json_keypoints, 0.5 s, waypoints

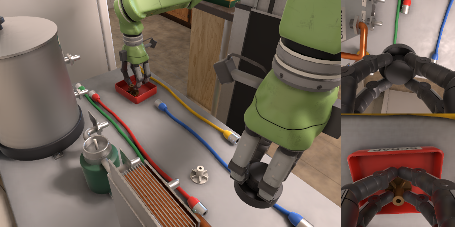R 352 -217 798, 0 0 -100, -2 100 0, 0, tips 18 -7 146, 18 7 146, -18 13 146, -18 -14 147. L 553 334 1011, 0 0 -100, -100 -7 0, 14, tips 20 15 146, 18 -15 146, -18 -15 146, -18 17 146. Base. Camera 776 389 1275, -53 -55 -65, -72 69 1
{"right": {"points": [351.8, -216.9, 918.4, 352.4, -226.7, 798.4, 352.0, -206.7, 798.4], "thumb": [18.4, -6.8, 146.0], "index": [18.4, 6.5, 145.9], "middle": [-18.4, 13.3, 146.5], "ring": [-18.4, -13.7, 146.6]}, "left": {"points": [552.6, 334.0, 1131.4, 535.6, 332.7, 1011.4, 569.5, 334.9, 1011.4], "thumb": [19.7, 15.1, 145.7], "index": [18.4, -14.9, 145.6], "middle": [-18.4, -15.0, 145.9], "ring": [-18.4, 16.7, 145.9]}, "base": [0.0, 0.0, 0.000]}

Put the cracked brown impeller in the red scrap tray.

{"right": {"points": [351.8, -217.1, 916.8, 352.3, -238.3, 796.8, 351.4, -195.6, 796.8], "thumb": [18.4, -23.0, 146.9], "index": [18.4, 23.5, 146.9], "middle": [-18.4, 23.4, 146.4], "ring": [-18.4, -23.8, 146.5]}, "left": {"points": [553.0, 334.0, 1131.3, 542.9, 333.1, 1011.3, 562.9, 334.4, 1011.3], "thumb": [18.5, 7.7, 142.7], "index": [17.4, -2.9, 140.7], "middle": [-19.4, -1.9, 140.9], "ring": [-19.4, 2.3, 140.8]}, "base": [-0.1, 0.1, 0.000]}
